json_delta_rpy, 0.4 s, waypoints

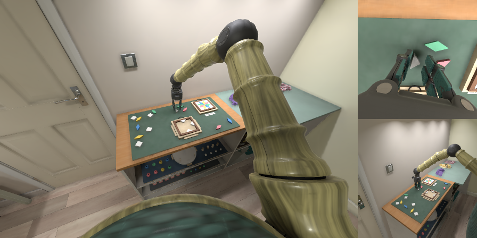R 906 -108 56, 0 0 -100, -5 -100 0, 33. Base. Camera 132 -12 642, 73 -10 -68, -14 -99 0

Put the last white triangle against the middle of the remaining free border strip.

{"arm": {"position": {"x": 0.0, "y": 0.0, "z": -18.0}, "rotation": {"roll": 0.0, "pitch": -0.1, "yaw": 0.0}}, "base": {"forward": 0.3, "left": 0.0, "turn_left": 0.0}}
